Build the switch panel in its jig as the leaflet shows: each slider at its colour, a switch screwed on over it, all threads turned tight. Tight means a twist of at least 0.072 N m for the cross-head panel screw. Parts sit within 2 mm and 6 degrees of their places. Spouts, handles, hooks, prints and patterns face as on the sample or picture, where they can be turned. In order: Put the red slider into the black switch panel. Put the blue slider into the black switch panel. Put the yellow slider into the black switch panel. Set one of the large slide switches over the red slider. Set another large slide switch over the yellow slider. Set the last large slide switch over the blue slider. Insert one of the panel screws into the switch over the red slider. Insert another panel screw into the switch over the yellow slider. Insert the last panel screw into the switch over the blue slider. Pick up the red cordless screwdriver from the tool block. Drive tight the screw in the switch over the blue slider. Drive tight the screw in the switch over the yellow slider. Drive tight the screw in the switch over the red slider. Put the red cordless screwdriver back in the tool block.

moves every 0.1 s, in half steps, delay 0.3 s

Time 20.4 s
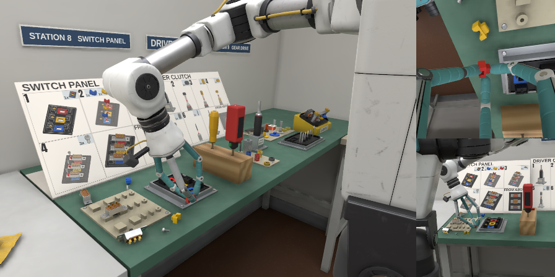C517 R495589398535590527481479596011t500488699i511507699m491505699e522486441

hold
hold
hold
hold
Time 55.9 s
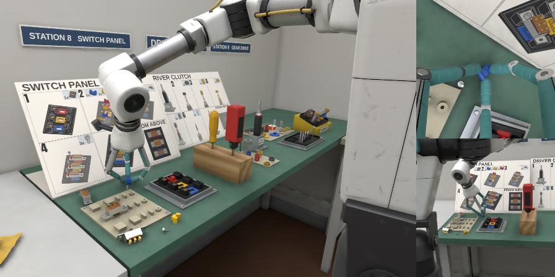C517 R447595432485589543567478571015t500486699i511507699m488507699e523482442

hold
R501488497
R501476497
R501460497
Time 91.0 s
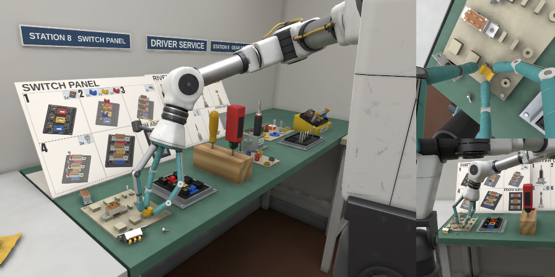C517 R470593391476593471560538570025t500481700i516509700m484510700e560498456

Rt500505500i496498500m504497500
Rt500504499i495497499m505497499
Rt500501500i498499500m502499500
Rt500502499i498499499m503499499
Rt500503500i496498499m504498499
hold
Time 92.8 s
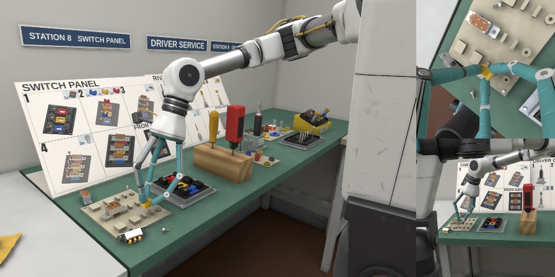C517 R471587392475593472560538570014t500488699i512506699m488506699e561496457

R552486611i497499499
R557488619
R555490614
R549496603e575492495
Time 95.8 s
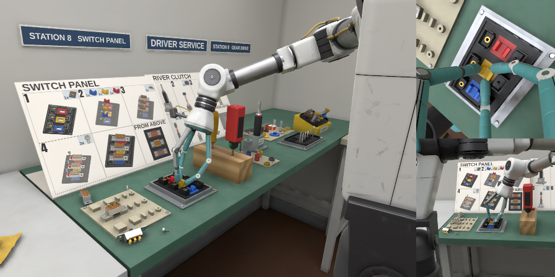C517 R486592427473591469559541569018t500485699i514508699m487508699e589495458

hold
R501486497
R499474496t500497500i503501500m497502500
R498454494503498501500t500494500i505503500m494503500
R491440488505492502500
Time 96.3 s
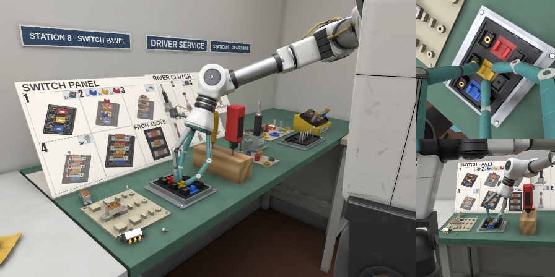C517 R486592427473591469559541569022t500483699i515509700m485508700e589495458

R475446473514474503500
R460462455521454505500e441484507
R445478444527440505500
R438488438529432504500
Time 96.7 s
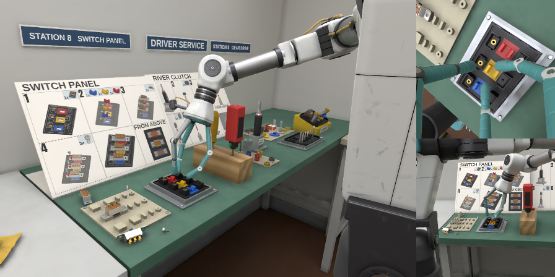C517 R485584426473592470557540572033t500477699i520511700m480511700e590494458

R438490436529430504500
R437492434529428502500
R437492434528428500500
R437492434527428498500
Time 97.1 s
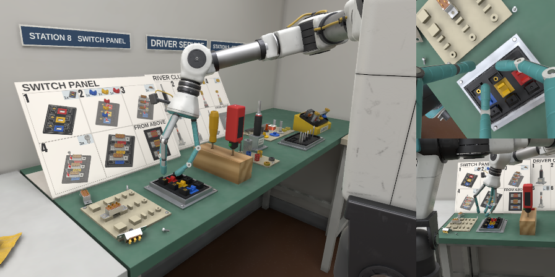C517 R477581418480595476528529592034t500477699i520512700m479512700e577491459

R436492436525426499500e381484472
R438492436523426498500e382482465
R438494436521426494500
R438492436519426493500
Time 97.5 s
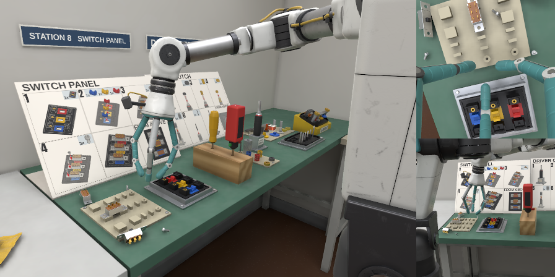C517 R467580408488598485486514598034t500477699i520512700m479512700e556490456

R440494437516430492500
R447498443514436493500
R461514457511452496500
R475530473507470497500
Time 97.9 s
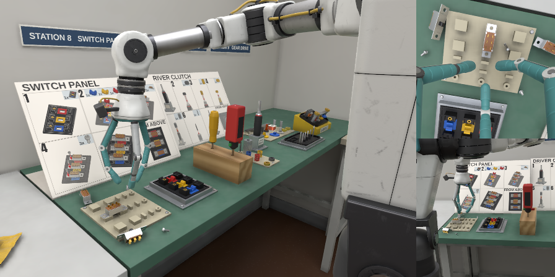C517 R457580398496600493446504584034t500477699i520512700m479512700e535487449

R489538487504486499500
R497534493502494499500
R500522496
hold
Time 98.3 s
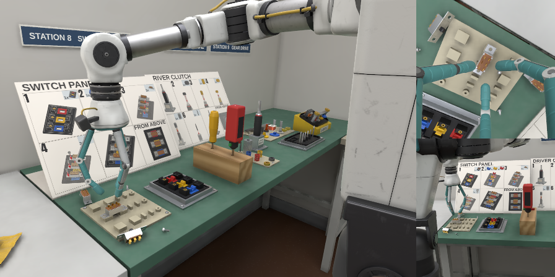C517 R450583391500600499425501567034t500477699i520512700m479512700e522487441

hold
hold
R501504497
R501512497
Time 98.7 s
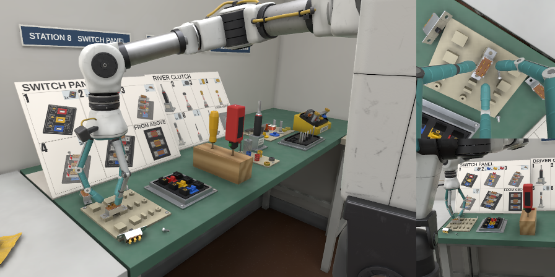C517 R450587391501600499424501565034t500477699i520512700m479512700e520490440

R501520497499500498500
R501524497
R499522498
R499518498
R499512498
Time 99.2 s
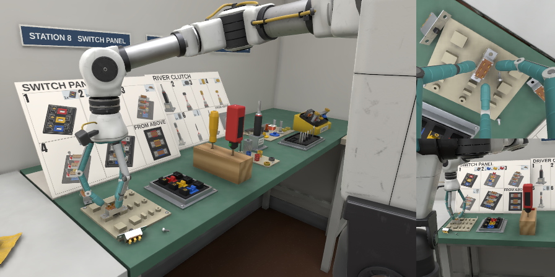C517 R450589391501600499424502565034t500477699i520512700m479512700e520491440

hold
R501500497
hold
hold
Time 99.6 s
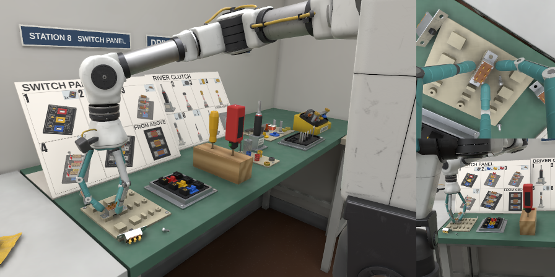C517 R450593391501600499424502565034t500477699i520512700m479512700e520493439

Rt500505500i496497500m505497500
R501498497
Rt500505500i495497500m505497500
Rt500499500i495497500m505497500
Rt500504499i495497498m505497498
Rt500509497i492495496m509494496
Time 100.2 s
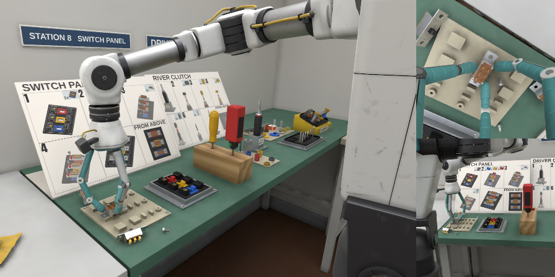C517 R450593391501600499424502565027t500480699i517510700m483510700e520493439

Rt500514496i490493495m511493495
Ri493493497m508492496
Rt500513496i495492498m506491497
Rt500511497i492493497m508492497
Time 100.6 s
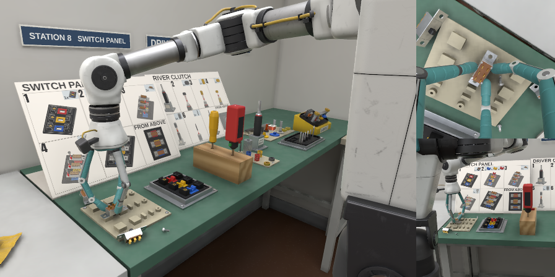C517 R450593391501600499424502565019t500481699i512508698m488508699e520493439

hold
hold
hold
R501488497
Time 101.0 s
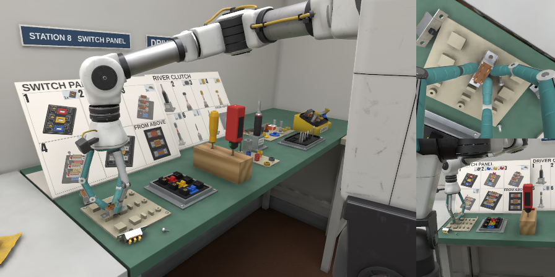C517 R450593391501600499424502565015t500482699i509508698m491508698e520493439

R501476497
R502460499
R503450503
R509450514
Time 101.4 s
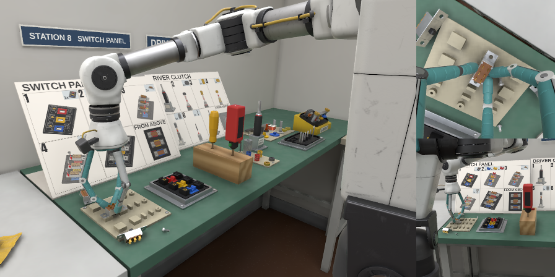C517 R450592391501600499424502565013t500482699i507508697m493508697e520493439

R521458528
R538468556e557478538
R554478582e580480549
R567484601501500502500e597484554
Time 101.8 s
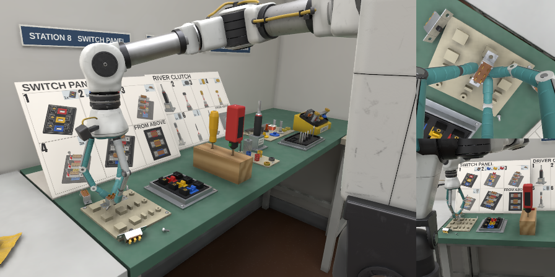C517 R451585392501600499424502565013t500482699i507508697m494508697e521490440

R574486611i496492498m505492497e607488552
R577486614e611490546
R576486612502500499500
R571486606
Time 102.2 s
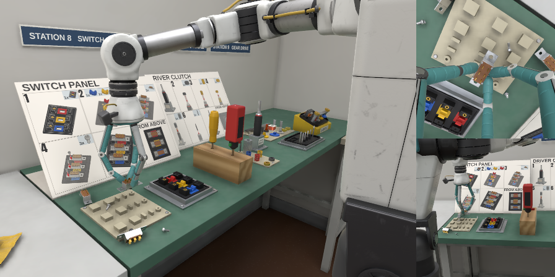C517 R458581404501600499424501565013t500482699i507508697m494508697e533486448

R565494593
R547510568
R528528541
R513536517502500499500
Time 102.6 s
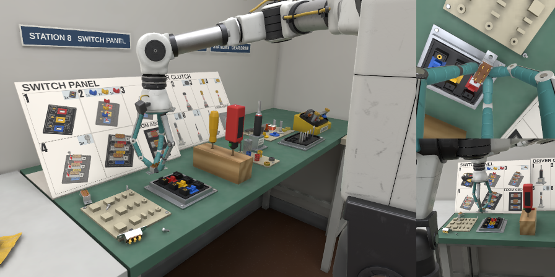C517 R471579424500600499424500565013t500482699i507508697m494508697e551484455

R504532505
R502520499i496492497m504491497
hold
hold
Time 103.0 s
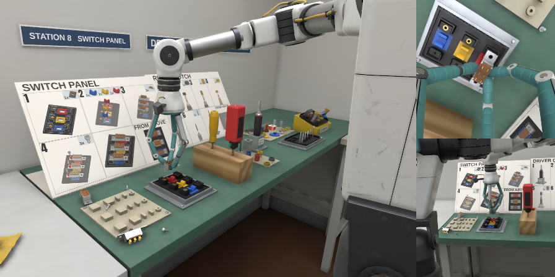C517 R477583434500600499424501565013t500482699i507508697m494508697e559486457

Ri495493497m506493497
R500498496
hold
hold
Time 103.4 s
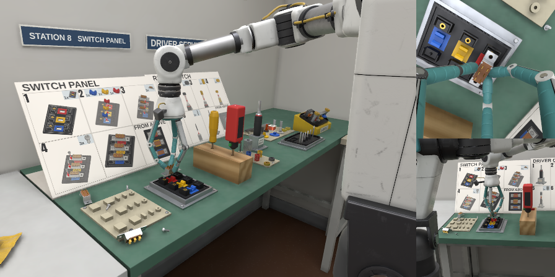C517 R477586434500600500424500565013t500481699i506507697m493507697e559487457

R499498498
R499500498497500499500
R499500498497500497500
R499502498
R497500499499502496500
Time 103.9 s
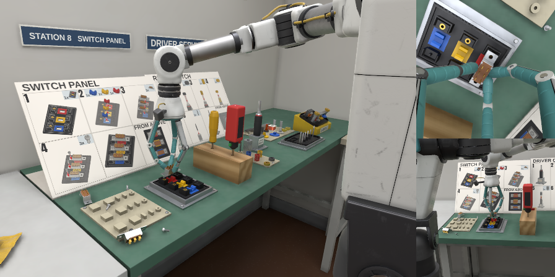C517 R477586434500600500424500565013t500482699i506508697m494508697e559487457

R497500499499502496500
R499500498496500495500
R499502498
R499502498497500497500
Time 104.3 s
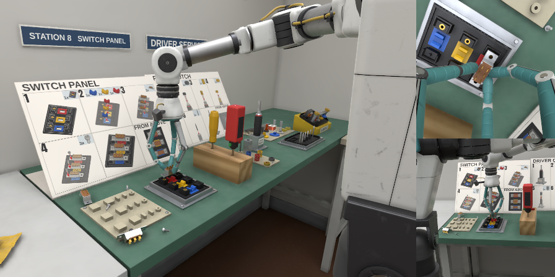C517 R477587434502600498425503566013t500482699i506508697m494508697e558488457

R499502498499500496500
R499500498499500496500
R499500498499500496500
R500500500497500497500
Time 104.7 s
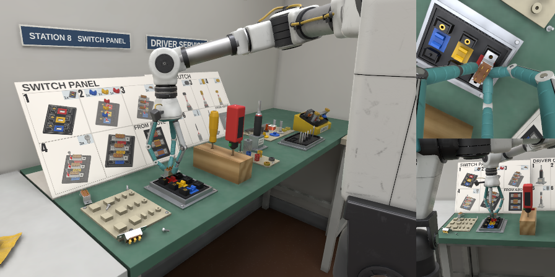C517 R477587434505600496425506566013t500482699i506508697m494508697e556488456

R499502498
R499506498
R499508498
R499510498
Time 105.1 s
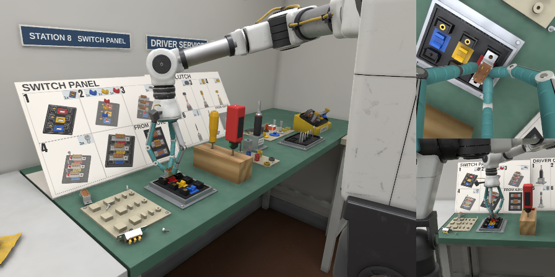C517 R477588434507600495425509565013t500482699i506508697m494508697e555489456

hold
R501504497
hold
hold
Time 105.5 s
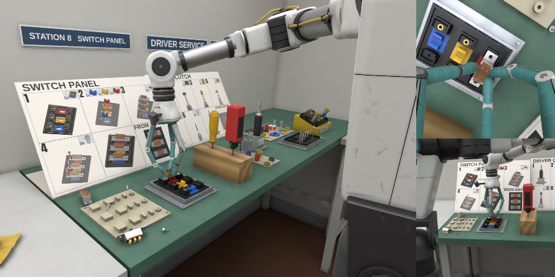C517 R476590434507600494425509565013t500482699i506508697m494508697e554490456

hold
R501498497499500498500t500506499i498497499m503496499
Rt500501500i500500501m500500501
Rt500499500i501500500m499500500
Rt500499500i502500500m498501500
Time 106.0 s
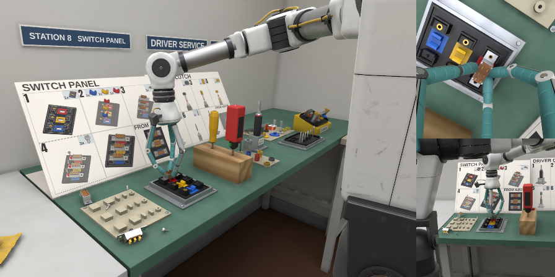C517 R476590434507600494425509565013t500482699i506508697m494508697e554490456

Rt500498499i502501499m498501499
Rt500498500i503501500m497501500
Rt500497500i503501500m497501500
Rt500499500i505502501m494502501
Rt500501500i507502502m493502502
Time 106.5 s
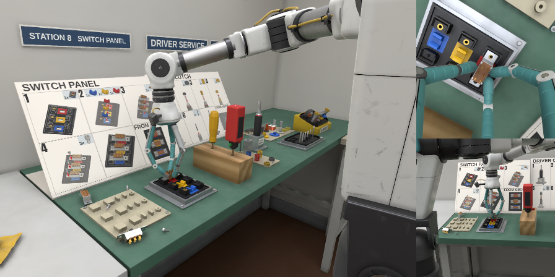C517 R477590434508600494425510565017t500479699i508509697m492509697e554490456

Rt500501500i507501502m493501502
Ri505500501m495500501
hold
Ri502500500
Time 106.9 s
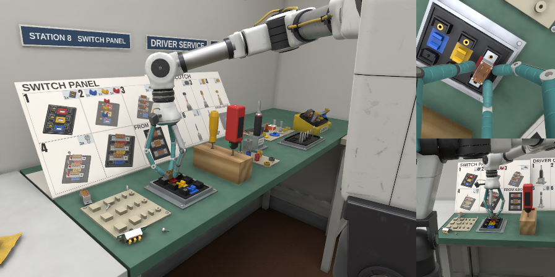C517 R477590434508600494425510565026t500477699i513511698m486511698e554490456

Rm499500500
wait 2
R501488497
R500474496500502500500t500499500i501501500m499500500
R498454494500504500500e505476502
R491440493503510501500
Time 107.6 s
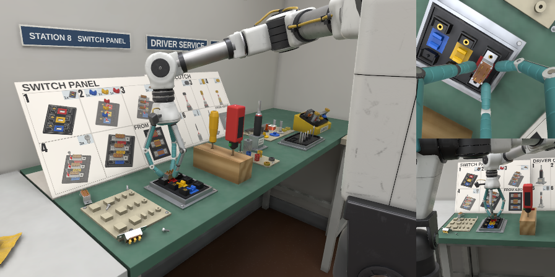C517 R477590434508600494425510565031t500478699i519511699m481511699e554490456

R475448484504528500500
R456466474506548500500m499500500
R440486465506564500500
R432494461506572500500
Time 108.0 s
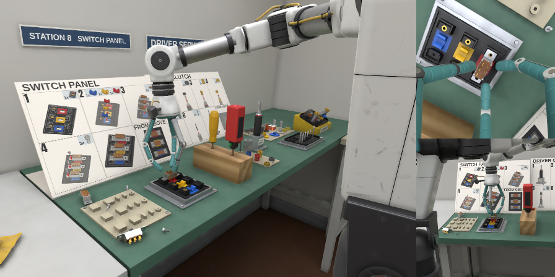C517 R476584434507600494426509567033t500477699i520512699m480511699e554487456

R430498460506574500500
R430498460504576500500
R430500460505576502500
R431500459505576502500
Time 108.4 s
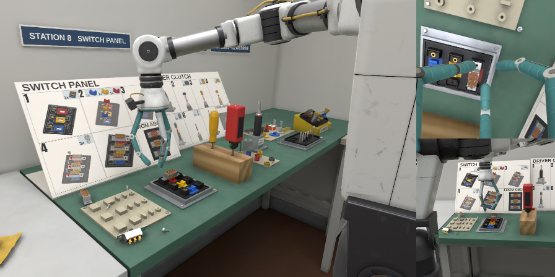C517 R467580429506600495452507587034t500477699i520512699m480511699e547486454

R431498459505576502500e438498470
R430498460505576502500
R430498460505576502500
R430500460503576503500
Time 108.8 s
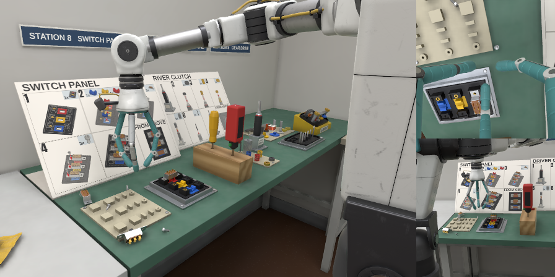C517 R455581423504600496494504600034t500477699i520512699m480511699e536486449

R430500460503576503500
R431500459503576503500
R434500461503574503500
R440504465501566504500
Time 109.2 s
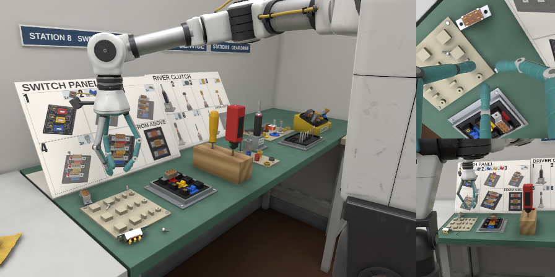C517 R443581417502600498538502593034t500477699i520512699m480511699e525486443

R456518474501548504500
R474532482501530502500
R488538492
R496534495501506502500
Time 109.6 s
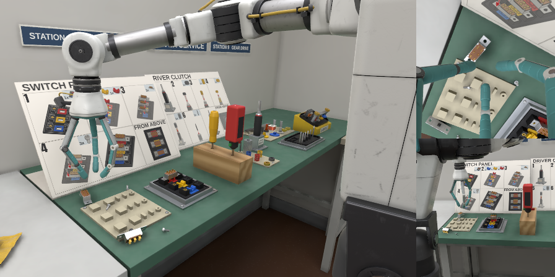C517 R431581410499600499573501568034t500477699i520512699m480511699e515487436

R499520498
hold
R501502497
hold
